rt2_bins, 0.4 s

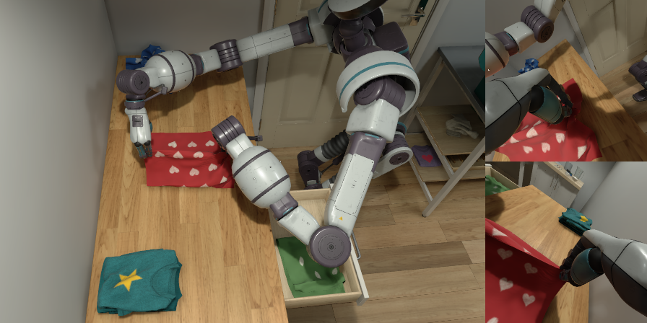R 814 171 928, 0 0 -100, -2 100 0, 0, tips 23 46 154, 30 62 155, 11 61 155. L 525 153 910, 1 0 -100, -8 100 0, 0, tips 23 -53 151, 32 -68 155, 6 -61 152. Base. Camera 595 1064 2019, -9 -61 -79, -100 7 5

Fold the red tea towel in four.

0 128 137 167 128 127 125 255 128 128 128 128 128 128 128 128 128 127 138 167 128 128 128 255 129 127 127 128 129 128 128 128 128 128 128 128
